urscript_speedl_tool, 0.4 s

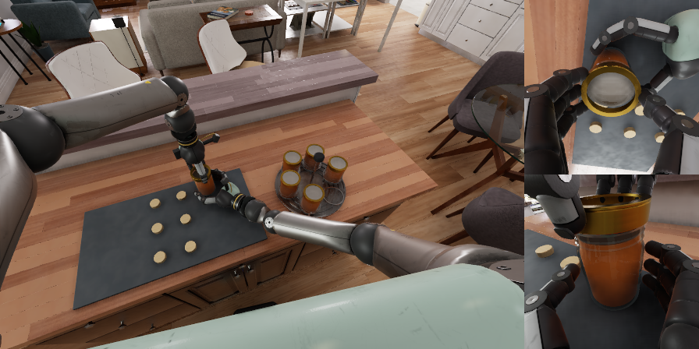R -211 686 459, -83 13 55, 55 0 83, 79, tips 0 -49 145, 23 47 147, 0 47 147, -23 47 147. L -218 609 464, 0 100 0, 49 0 -87, 65, tips 0 41 145, 23 -35 147, 0 -42 147, -23 -35 147. Base. Camera 738, 0 80 59, 100 0 0

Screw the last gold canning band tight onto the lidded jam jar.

speedl(in_tool([0.000, 0.000, 0.000, 0.00, 0.00, 0.00]), a=5) # right
rq_move(96) # right
set_thumb([0.000, 0.000, 0.000]) # right
set_index([0.000, 0.000, 0.000]) # right
set_middle([0.000, 0.000, 0.000]) # right
set_ring([0.000, 0.000, 0.000]) # right
speedl(in_tool([0.002, -0.001, 0.012, 0.00, 0.00, 0.00]), a=5) # left
rq_move(154) # left
set_thumb([0.000, 0.000, 0.000]) # left
set_index([0.000, 0.000, 0.000]) # left
set_middle([0.000, 0.000, 0.000]) # left
set_ring([0.000, 0.000, 0.000]) # left
set_base([0.000, 0.000, 0.000])
